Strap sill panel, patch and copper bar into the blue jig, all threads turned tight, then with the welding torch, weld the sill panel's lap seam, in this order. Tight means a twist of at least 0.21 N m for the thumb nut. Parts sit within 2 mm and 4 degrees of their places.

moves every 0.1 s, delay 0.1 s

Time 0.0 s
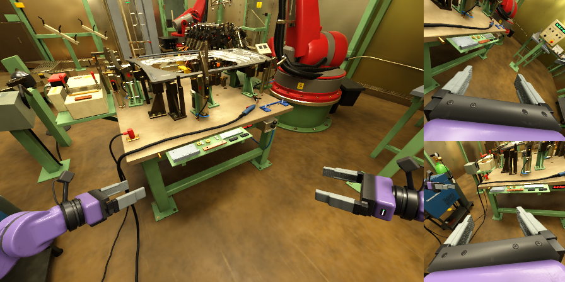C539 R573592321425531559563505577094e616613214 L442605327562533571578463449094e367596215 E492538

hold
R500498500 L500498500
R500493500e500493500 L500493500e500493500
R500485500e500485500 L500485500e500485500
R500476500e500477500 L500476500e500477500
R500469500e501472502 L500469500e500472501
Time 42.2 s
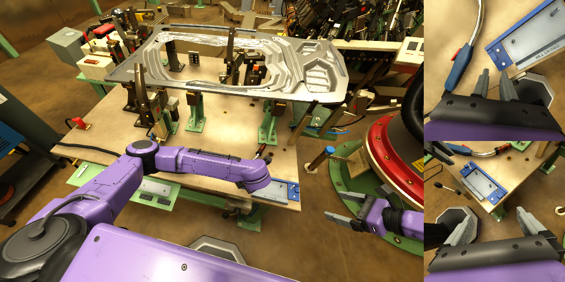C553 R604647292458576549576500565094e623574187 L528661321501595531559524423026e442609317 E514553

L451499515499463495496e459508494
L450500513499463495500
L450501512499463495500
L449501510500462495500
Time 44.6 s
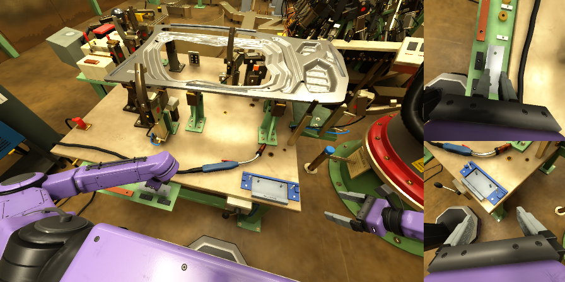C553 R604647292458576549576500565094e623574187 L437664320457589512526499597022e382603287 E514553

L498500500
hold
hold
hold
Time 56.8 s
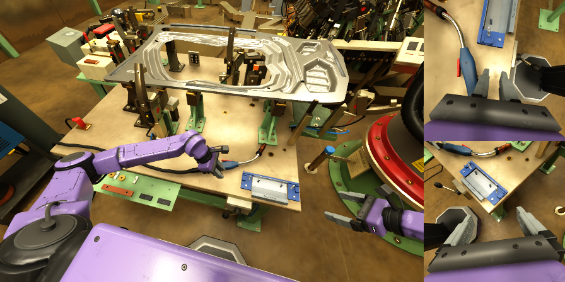C553 R604647292458576549576500565094e623574187 L504661328550586489475502403025e396606302 E514553

L426499494499500498504e447465460
L426499493499500498500e453461459
L426499494499500498503
L426499494498500498500
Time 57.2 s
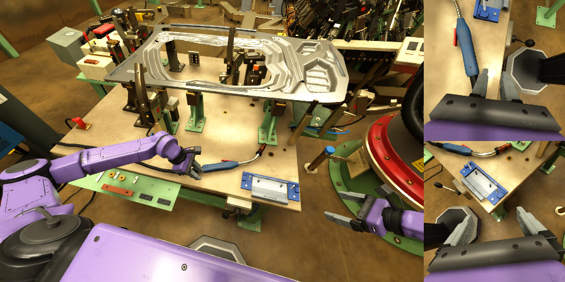C553 R604647292458576549576500565094e623574187 L481661326552584488476501403032e380594290 E514553

L426499494
L427499494498500498500
L427499494499500498504
L427500495499500498500
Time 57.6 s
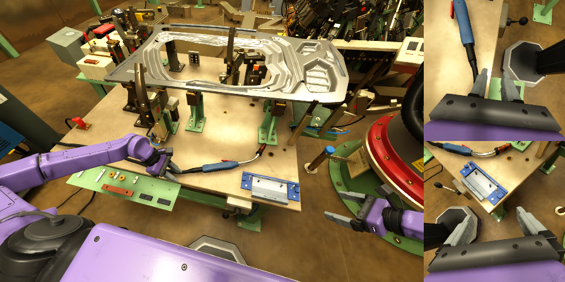C553 R604647292458576549576500565094e623574187 L458661324554583487476500403036e372579278 E514553

L426500495499500498500
L427501495e495467475
L426502495e498471481
L427503494
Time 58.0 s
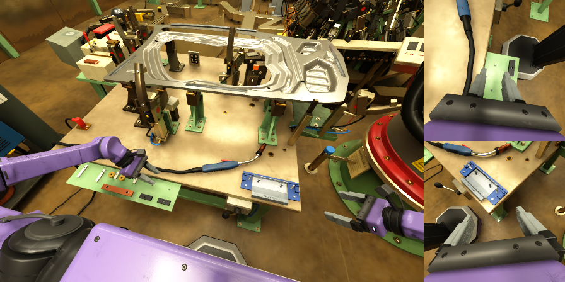C553 R604647292458576549576500565094e623574187 L435661323556582486476500403036e370568269 E514553

L426504494
L426505494
L426505494
L427505494e500496497
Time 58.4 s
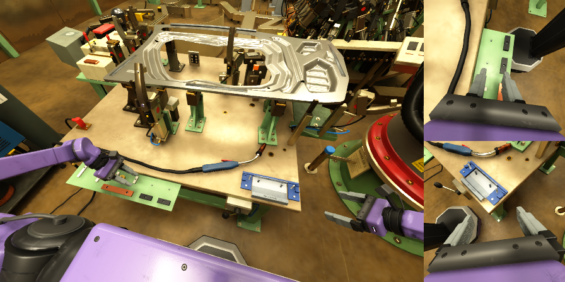C553 R604647292458576549576500565094e623574187 L412662321556582486476500403036e369563265 E514553

L429505495e500500501
L443504496e500502503
L459503497e500503503
L475502498
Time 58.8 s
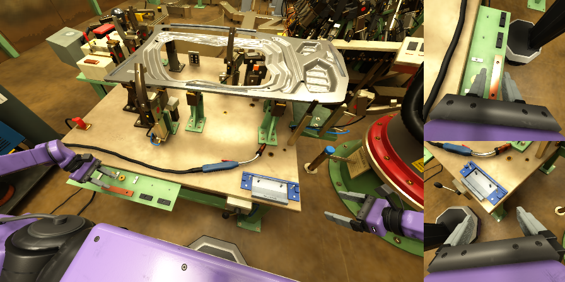C553 R604647292458576549576500565094e623574187 L391664320556582486476500403036e369563265 E514553

L486501499
L493501499
L496500499
hold
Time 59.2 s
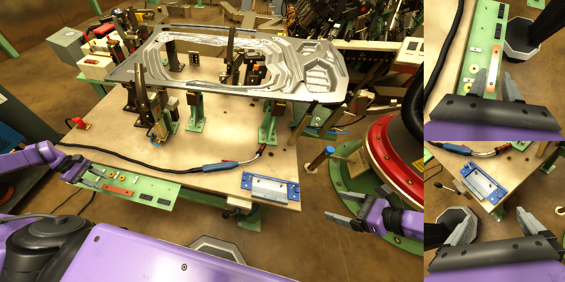C553 R604647292458576549576500565094e623574187 L386664320556582486476500403036e369564266 E514553

L499500500
hold
hold
L509510499
L517520497
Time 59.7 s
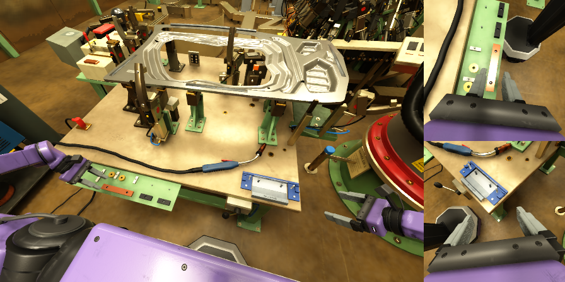C553 R604647292458576549576500565094e623574187 L386664320556582486476500403036e369564266 E514553

L523528495
L523530495
L521528495
L518525496
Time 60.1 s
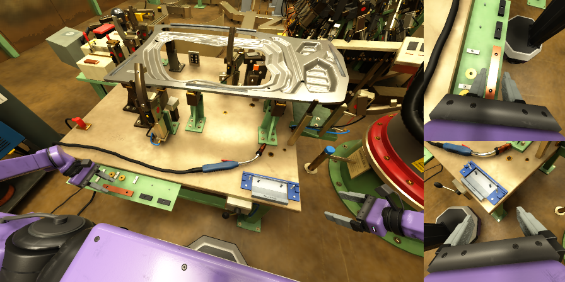C553 R604647292458576549576500565094e623574187 L392672318556582486476500403036e369568268 E514553

L514519497
L509513498
L505507499
hold
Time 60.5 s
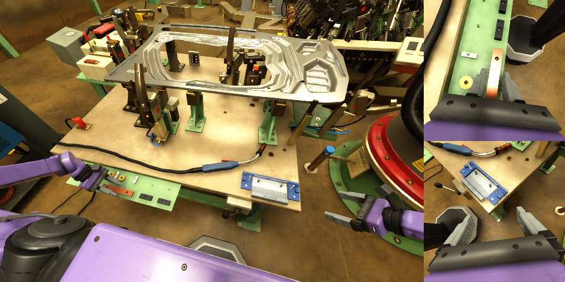C553 R604647292458576549576500565094e623574187 L396678317556582486476500403036e369570269 E514553

hold
hold
L500500500500500500464
hold
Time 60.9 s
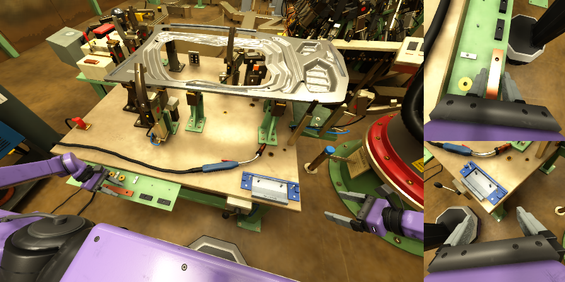C553 R604647292458576549576500565094e623574187 L397679317556582486476500403036e369571269 E514553

hold
hold
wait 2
L500489500
L502478500
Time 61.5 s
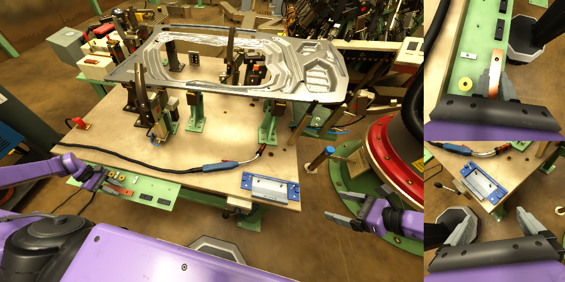C553 R604647292458576549576500565094e623574187 L397678317556582486476500403024e369570269 E514553

L513470504
L526468508e500485493
L541471513e501489498
L551474517e501495503
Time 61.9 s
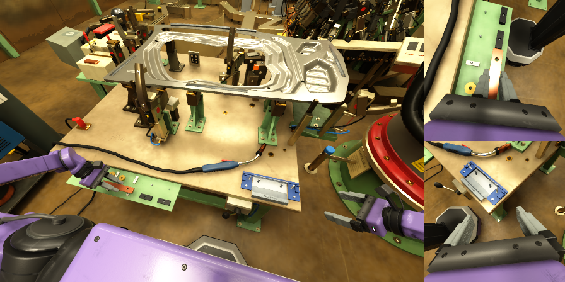C553 R604647292458576549576500565094e623574187 L403669319555582486476500403024e369566267 E514553

L557478518
L561481520
L564486520
L566490521
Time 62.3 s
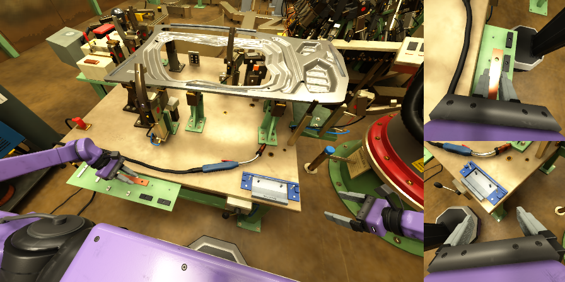C553 R604647292458576549576500565094e623574187 L422664325555582485476499403024e370568269 E514553

L567493521
L568494521
L570495519
L572496516
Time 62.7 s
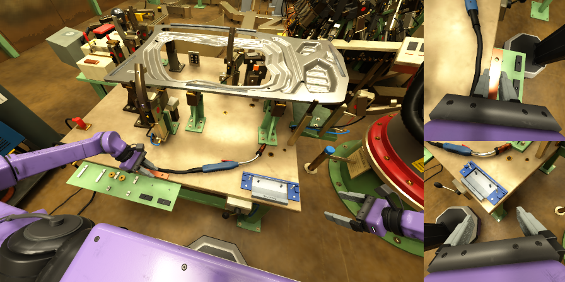C553 R604647292458576549576500565094e623574187 L443662331555582485476499403024e372578277 E514553

L572496512e517539530
L572497508
L570497504
L568497501
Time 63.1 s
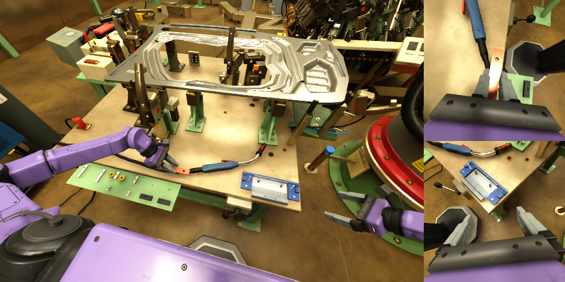C553 R604647292458576549576500565094e623574187 L465662334555582485475499403024e378590287 E514553

L568497498
L568498495
L570498493
L570498492e540530529
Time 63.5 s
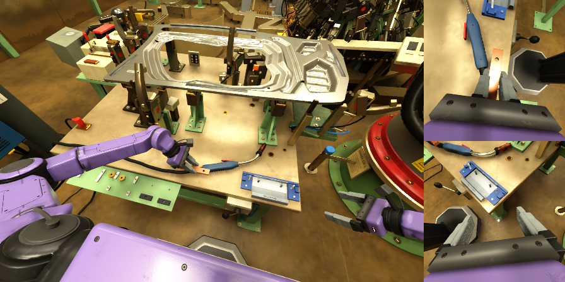C553 R604647292458576549576500565094e623574187 L484661334555582486476499403024e384597294 E514553

L571498491
L571499490
L571498490
L571499490
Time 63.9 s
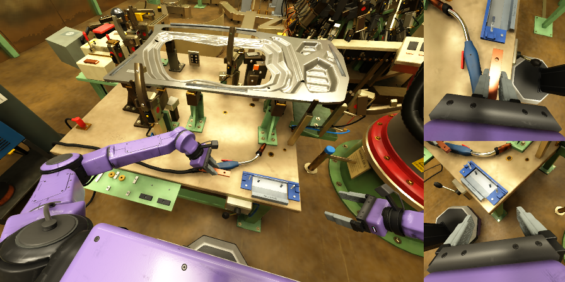C553 R604646292458576549576500565094e623574187 L507661331555582485476499403024e398606303 E514553

L571498490e557517521
L571499491e560516518
L570499490
L570499490
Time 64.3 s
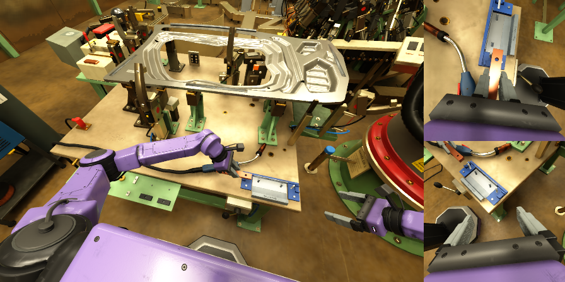C553 R604647292458576549576500565094e623574187 L532661328555582485476499403024e421613312 E514553

L570498490
L570499490
L567501491
L560506491e560503495
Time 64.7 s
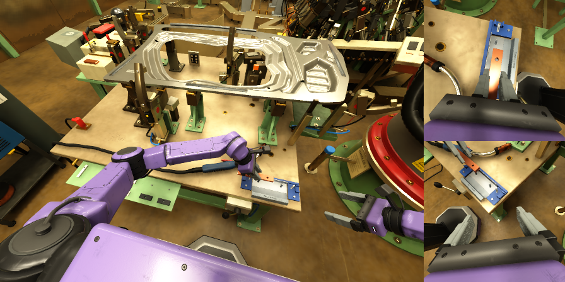C553 R604647292458576549576500565094e623574187 L554661325555582485476499403024e441614315 E514553

L546514493
L532521494
L517520497
L507514499
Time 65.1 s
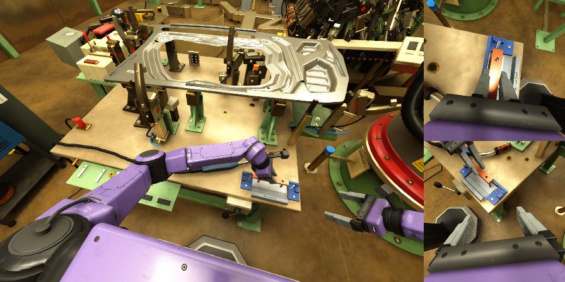C553 R604647292458576549576500565094e622574187 L566665323555582486476499403024e452615313 E514553

hold
hold
hold
hold
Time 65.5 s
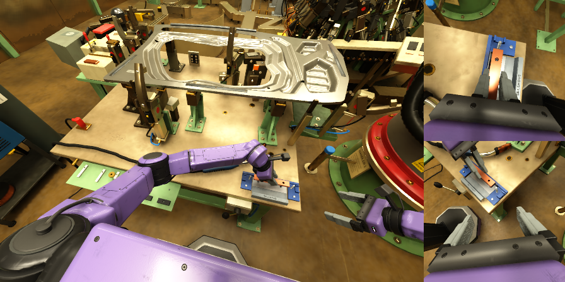C553 R604647292458576549576500565094e623574187 L567668323556582486476500403024e455616311 E514553

hold
L500500499
L500501498
L500502498
L500503498
L500503499
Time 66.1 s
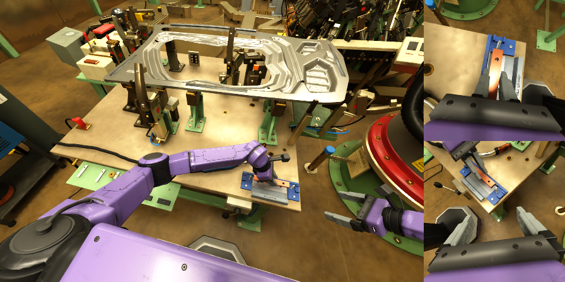C553 R604647292458576549576500565094e623574187 L567669322556582486476500403024e455617311 E514553

L500504500
L500504500
L500505500
hold
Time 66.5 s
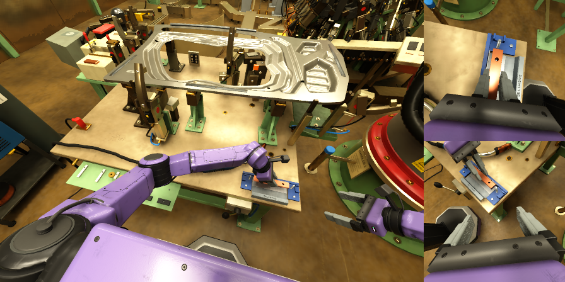C553 R604647292458576549576500565094e623574187 L567670322556582486476500403024e455617310 E514553

L499502500
hold
hold
hold
L500499500500500500509
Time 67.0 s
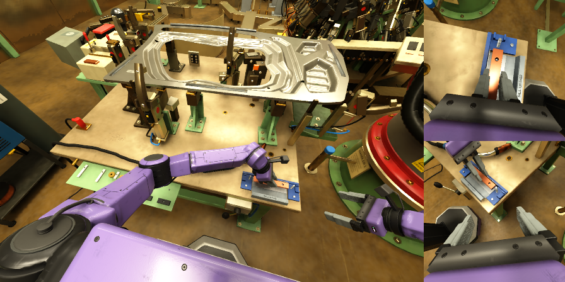C553 R604647292458576549576500565094e623574187 L567671322556582486476500403024e455617310 E514553

hold
L500500500500500500510
L500499500500500500506
hold
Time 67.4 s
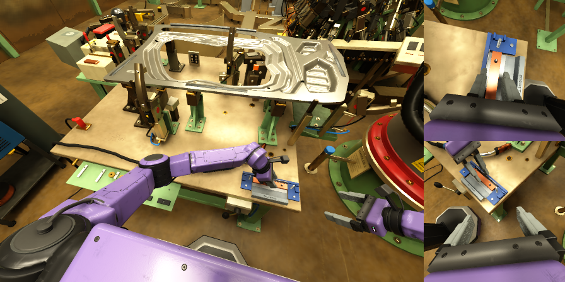C553 R604647292458576549576500565094e623574187 L567671322556582486476500403034e455617310 E514553

hold
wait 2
L496490501
L489481502
L471474505
